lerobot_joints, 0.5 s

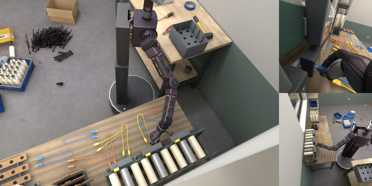R joints 45 32 114 57 -88 -36 85, 153 -711 810, 16 -42 -89, -93 -36 0, 9, tips 12 28 104, 18 50 106, 5 50 105, -9 36 47, -18 35 43. Torso joints 725. Base. Camera -72 -1089 2232, 7 48 -87, 100 0 8
{"j1.pos": 45.3, "j2.pos": 31.5, "j3.pos": 114.0, "j4.pos": 57.4, "j5.pos": -87.9, "j6.pos": -35.9, "j7.pos": 85.4, "grip.pos": 11, "thumb_x.pos": 12.2, "thumb_y.pos": 28.3, "thumb_z.pos": 104.3, "index_x.pos": 17.5, "index_y.pos": 49.9, "index_z.pos": 105.6, "middle_x.pos": 4.6, "middle_y.pos": 50.1, "middle_z.pos": 104.6, "ring_x.pos": -8.9, "ring_y.pos": 35.8, "ring_z.pos": 46.9, "little_x.pos": -18.3, "little_y.pos": 34.9, "little_z.pos": 42.8, "t1.pos": 724.8, "forward.pos": 0.0, "left.pos": 0.0, "turn_left.pos": 0.0}

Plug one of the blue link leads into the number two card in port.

{"j1.pos": 42.9, "j2.pos": 32.5, "j3.pos": 112.9, "j4.pos": 53.0, "j5.pos": -88.8, "j6.pos": -34.3, "j7.pos": 92.1, "grip.pos": 0, "thumb_x.pos": 16.3, "thumb_y.pos": 55.5, "thumb_z.pos": 91.2, "index_x.pos": 16.7, "index_y.pos": 34.5, "index_z.pos": 99.3, "middle_x.pos": 4.4, "middle_y.pos": 38.4, "middle_z.pos": 98.9, "ring_x.pos": -9.1, "ring_y.pos": 36.0, "ring_z.pos": 46.6, "little_x.pos": -18.0, "little_y.pos": 34.9, "little_z.pos": 42.8, "t1.pos": 724.7, "forward.pos": 0.1, "left.pos": -0.2, "turn_left.pos": 0.0}
